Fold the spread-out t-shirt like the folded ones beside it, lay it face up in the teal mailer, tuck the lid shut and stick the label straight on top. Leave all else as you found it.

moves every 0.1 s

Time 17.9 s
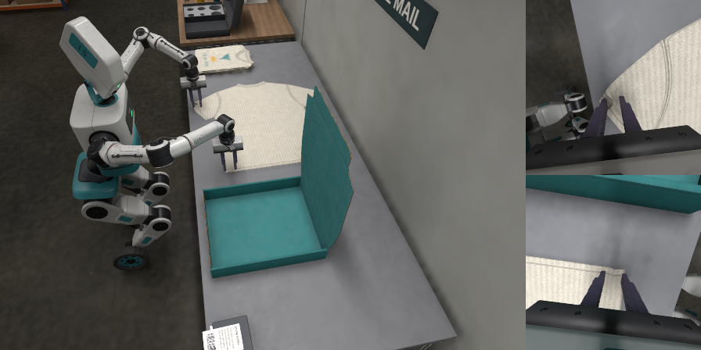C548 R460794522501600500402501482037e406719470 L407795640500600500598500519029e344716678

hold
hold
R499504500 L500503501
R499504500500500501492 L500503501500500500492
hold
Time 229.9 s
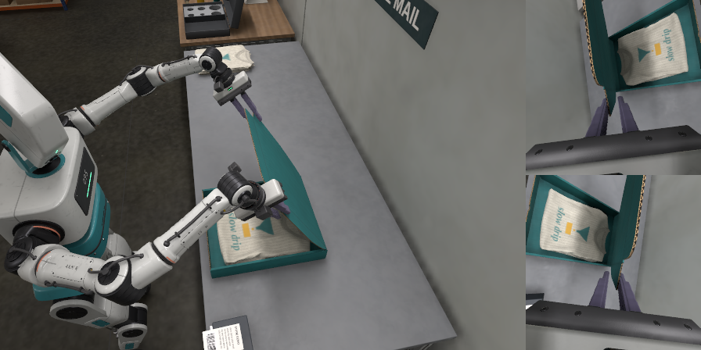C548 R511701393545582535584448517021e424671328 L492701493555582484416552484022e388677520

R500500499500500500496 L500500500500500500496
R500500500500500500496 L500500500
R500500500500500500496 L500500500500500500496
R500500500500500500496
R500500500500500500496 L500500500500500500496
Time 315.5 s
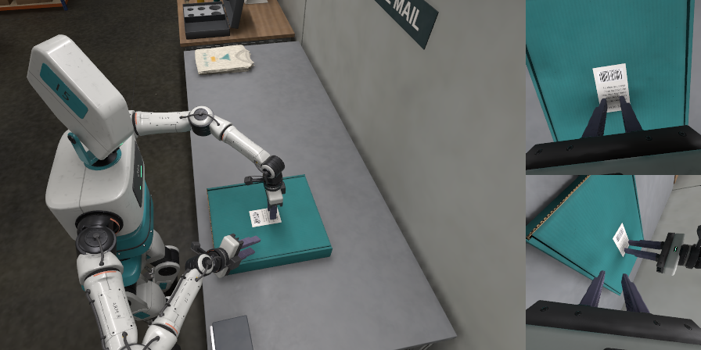C548 R491761402556557560539418542039e428703293 L505776445501600501481500598030e444694487

L487502497
L488504498
L492505499
L496507500
L498509500
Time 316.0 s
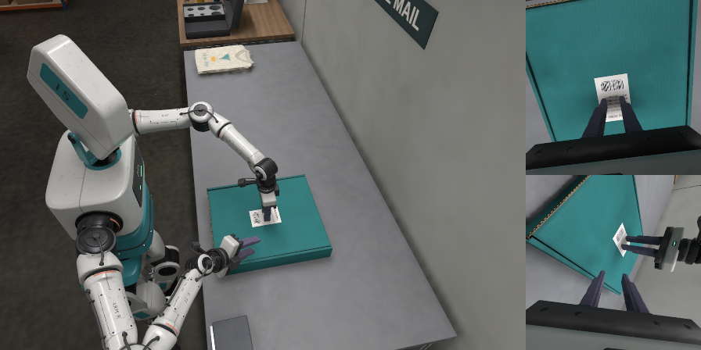C548 R491761402556557560539418542039e428703293 L500778444501600501481500598030e444694491

L499509499
L500507499
L500508500
hold
hold
L499506500
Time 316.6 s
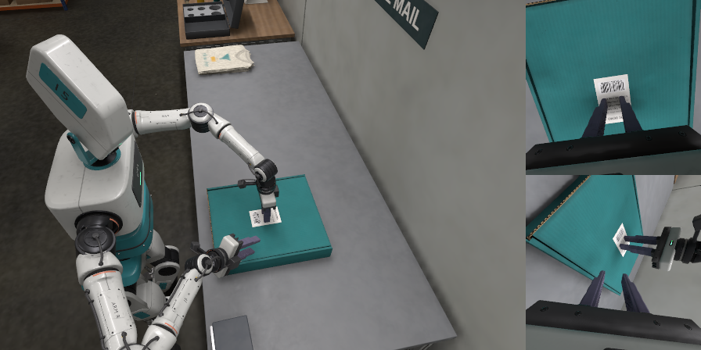C548 R491760402556557559539418542039e428703293 L500779444501600500480500598029e444695490

L499504500
R501500500 L499500499
L499496499
L498494499
L497493499
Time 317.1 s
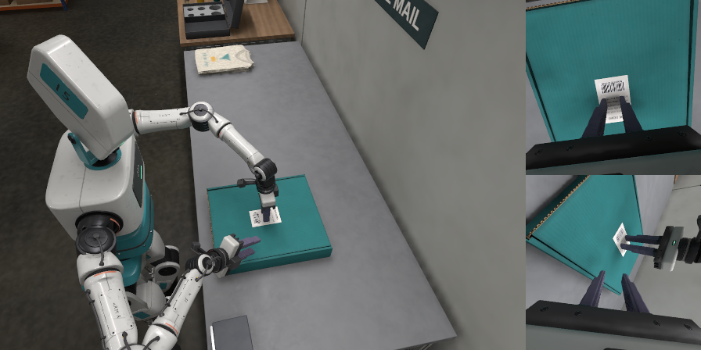C548 R491761402556557560539418542039e428703293 L499778443501600501481500598030e444694491

L493494499
L490496498
L488498498
L487500497
L487502497
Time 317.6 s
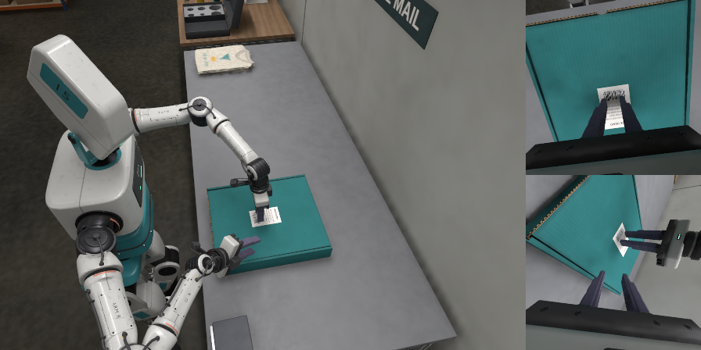C548 R491761402556557560539418542039e428703293 L493776442501600501481500598030e443691495

L488503498
L492505499
L496507499
L498508499
L499508500
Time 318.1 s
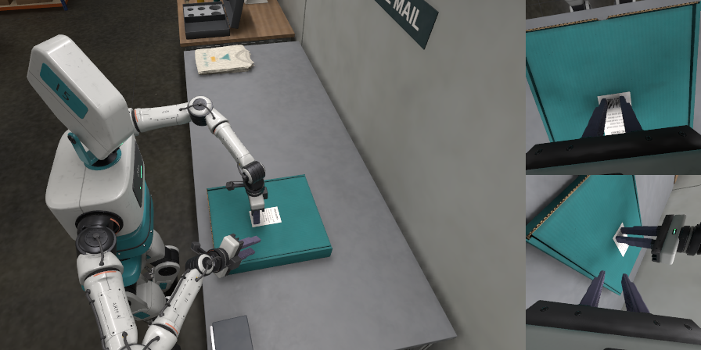C548 R491761402556557559539418542039e428703293 L490779441501600501481500598030e443692496

L500507500
L500507500
L500508500
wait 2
L500501500
L500494501500500500530
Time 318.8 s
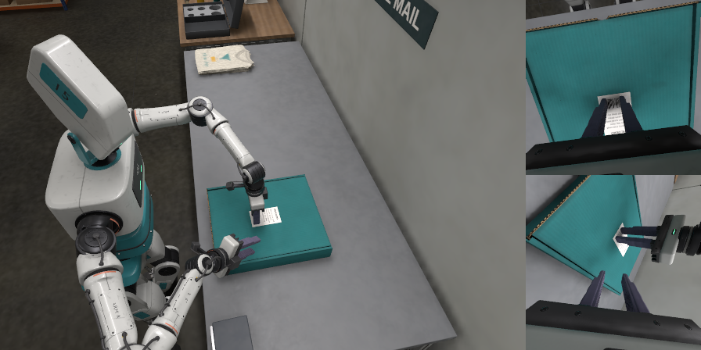C548 R491761402556557559539418542039e428703293 L490779442501600500481500598030e443692496

L499482502
L498471505500500500500
L497469510e495478510
L495471514500500501540e493479514
L494473517500500500540
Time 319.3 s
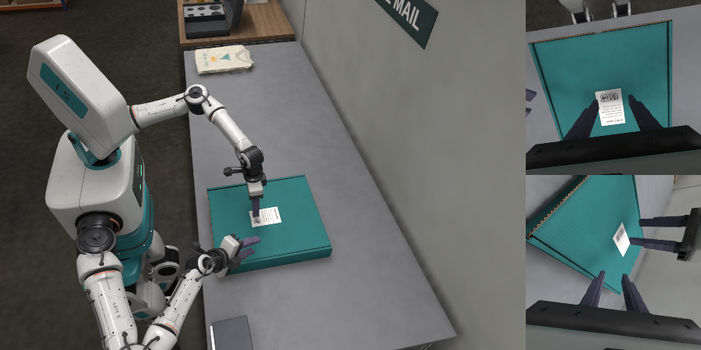C548 R491761402556557560539418542039e428703293 L489764447501600500481500598080e440683501

L494474518500500500520
L494476520
L494478521
L495483518
L497489513
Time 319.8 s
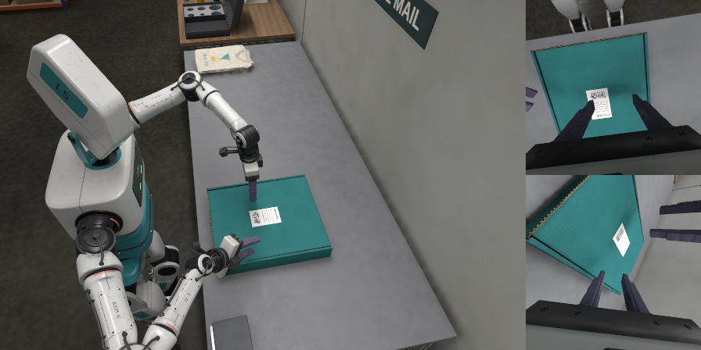C548 R491761402556557560539418542039e428703293 L486753457501600500481500598089e435676511

L498495507
hold
hold
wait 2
R500495498500498500540
R500489496500496500540
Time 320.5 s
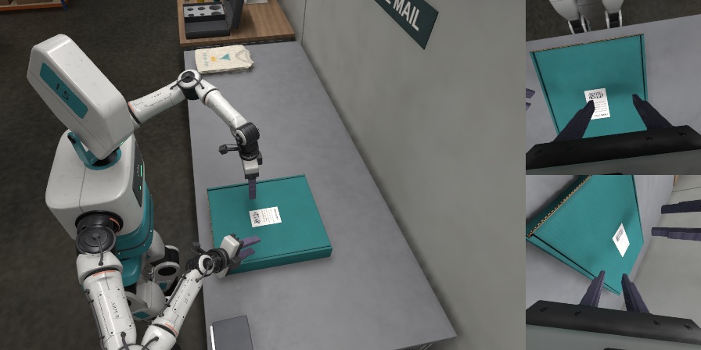C548 R491759402555557561538418543039e428703293 L485752458501600500481500598089e434676513

R500481493500494500540
R500476492500493500540
R500474492500493500525
R500474492500493500500
R500479493500494500500
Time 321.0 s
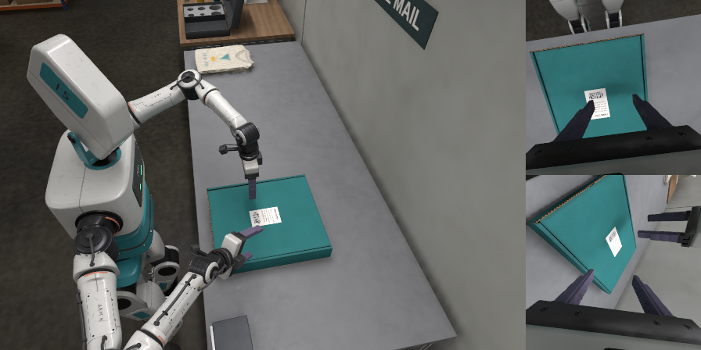C548 R491746397547557567533418547090e420697289 L485752458501600500481500598089e434676513

R500486496500495500500
R500493499
R500498500
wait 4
R499500500
hold
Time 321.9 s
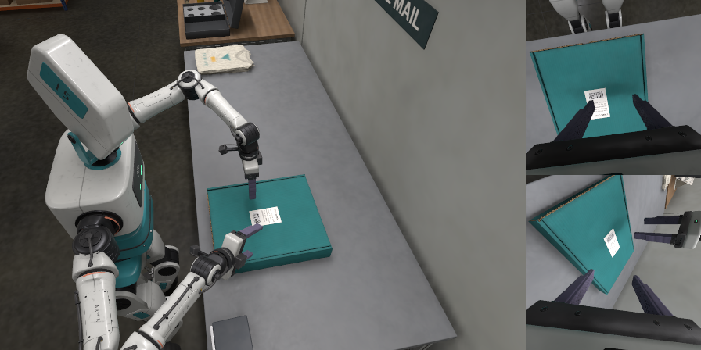C548 R491743397545557568531418548090e418696288 L485752458501600500481500598089e434676513

hold
hold
B496500500
B485500500
B470500500
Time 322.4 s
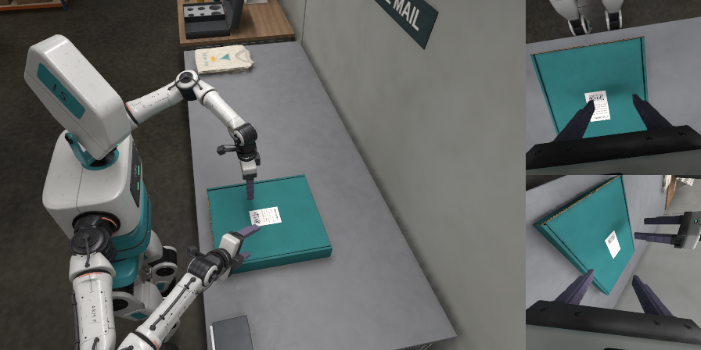C548 R487743396545558568532418548090e416696288 L482752457501600500480500598089e431676512

B456500500
B447500500
B445500501
B449500501
B458500500
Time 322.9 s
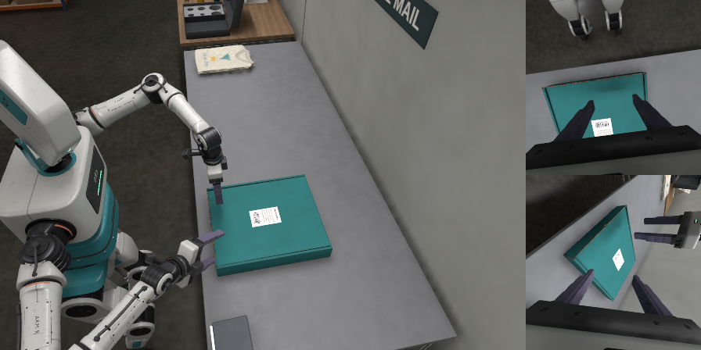C548 R459743390545557568531418548090e389696283 L453752452501600500480500598089e405676507

R501501500 B471500500
B487500500
hold
hold
hold
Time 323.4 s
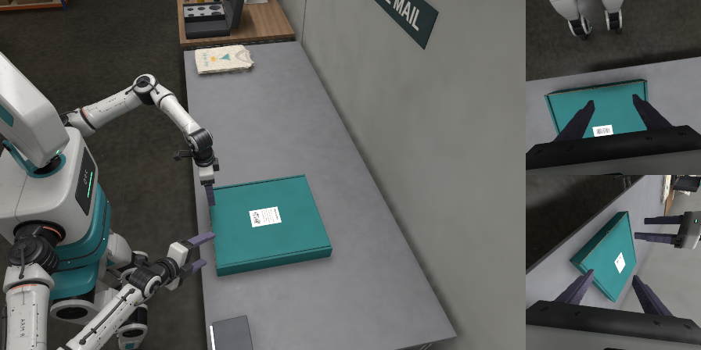C548 R454743389545557568531418548090e382696281 L449752451501600500480500598089e397676505

hold
hold
hold
hold
hold
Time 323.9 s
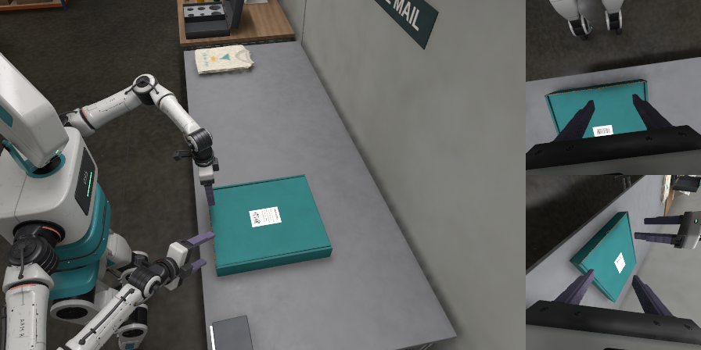C548 R454743389545557568531418548090e382696281 L448752451501600500480500598089e397676505

hold
hold
hold
hold
hold
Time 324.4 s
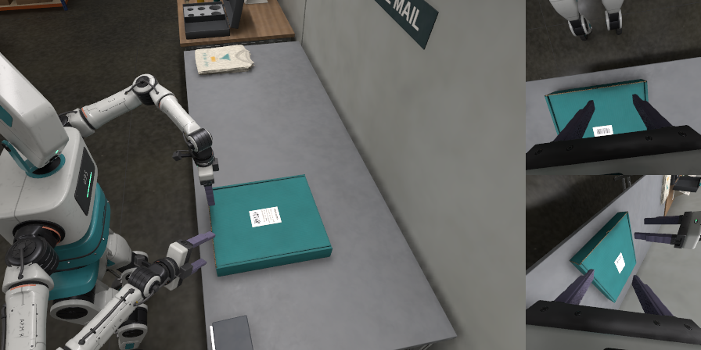C548 R454743389545557568531418548090e382696281 L448752451501600500480500598089e397676505

done
